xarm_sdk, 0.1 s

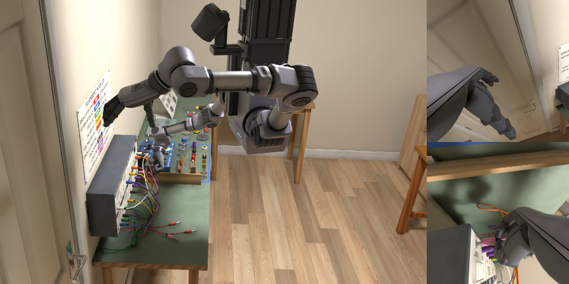R 408 -452 937, 76 65 -8, -38 34 -86, 0, tips 13 40 107, 21 53 111, 5 45 63, -12 43 56, -28 40 51. L 502 367 1620, 13 -18 -98, -98 15 -16, 96, tips 15 12 123, 26 -105 124, 5 -106 125, -16 -106 122, -40 -102 103. Base. Camera 550 1412 2103, -23 -85 -47, -97 24 4
right.set_servo_cartesian([407.8, -451.6, 936.5, -95.0, 30.2, -52.0])
right.set_gripper_position(0)
right.move_thumb(13.1, 39.8, 106.6)
right.move_index(21.4, 53.2, 111.2)
right.move_middle(5.0, 44.8, 62.9)
right.move_ring(-11.8, 43.1, 55.7)
right.move_little(-27.7, 40.1, 50.9)
left.set_servo_cartesian([502.1, 367.3, 1620.3, -170.8, -8.8, -100.2])
left.set_gripper_position(850)
left.move_thumb(15.0, 12.0, 123.1)
left.move_index(25.9, -105.4, 124.4)
left.move_middle(5.0, -106.2, 125.3)
left.move_ring(-16.1, -106.4, 121.7)
left.move_little(-39.7, -102.0, 103.2)
base.move(0.0, 0.0, 0.0)

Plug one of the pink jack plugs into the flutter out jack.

right.set_servo_cartesian([424.6, -454.2, 942.7, -94.2, 29.1, -51.4])
right.set_gripper_position(4)
right.move_thumb(17.1, 49.9, 102.0)
right.move_index(20.3, 39.2, 101.5)
right.move_middle(5.0, 44.3, 63.3)
right.move_ring(-11.6, 42.4, 56.1)
right.move_little(-27.3, 39.4, 51.4)
left.set_servo_cartesian([502.8, 367.1, 1620.6, -170.7, -8.8, -100.2])
base.move(0.1, 0.1, 0.0)
